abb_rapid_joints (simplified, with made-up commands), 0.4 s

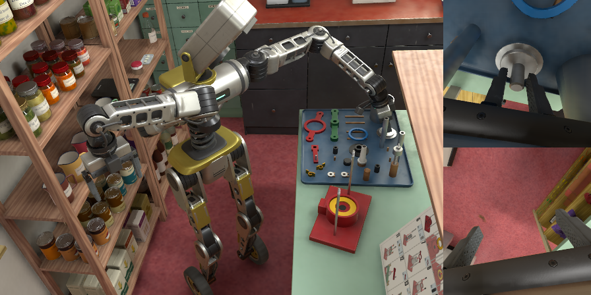R joints 122 -16 74 102 53 105 84, 282 -436 1271, 0 0 -100, 0 100 0, 110. L joints 81 91 -102 90 -107 57 -124, 380 600 930, 22 26 -94, -76 65 0, 29. Torso joints 481. Base. Camera 1108 -613 2031, -65 39 -65, 60 79 -11
T_ROB_R: MoveAbsJ [122.1,-15.6,74.0,102.0,53.3,104.8,84.1], v10, fine, tool0;
T_ROB_R: g_MoveTo 110.0;
T_ROB_L: MoveAbsJ [80.9,90.8,-101.7,89.6,-107.4,56.8,-124.0], v10, fine, tool0;
T_ROB_L: g_MoveTo 29.4;
Set_torso [481.1];
Set_base [0.0,0.0,0.0];

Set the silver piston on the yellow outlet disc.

T_ROB_L: MoveAbsJ [80.9,90.8,-101.7,89.6,-107.4,56.7,-124.0], v10, fine, tool0;
T_ROB_L: g_MoveTo 10.3;
